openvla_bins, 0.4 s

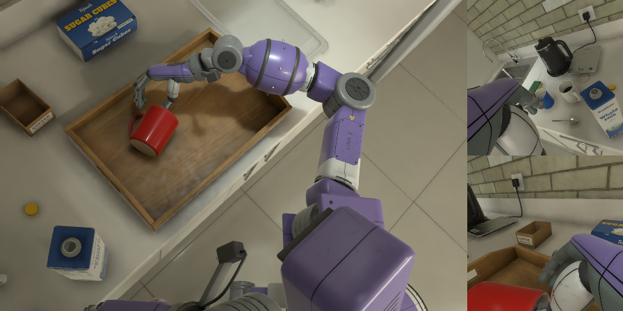R -196 -113 993, -46 78 42, -88 -47 -9, 29, tips 15 27 123, 21 70 125, 4 71 125, -12 71 122. L -130 212 547, -17 36 92, 99 7 16, 96, tips 15 12 123, 21 -106 124, 4 -106 125, -13 -107 122. Camera 1868, 17 -36 -92

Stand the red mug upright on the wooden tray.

124 133 128 128 128 128 86 127 115 131 128 134 129 128 130 129 128 128 128 128 128 128 128 128 128 255 128 128 128 128 128 128 128 128 128 128 128 128
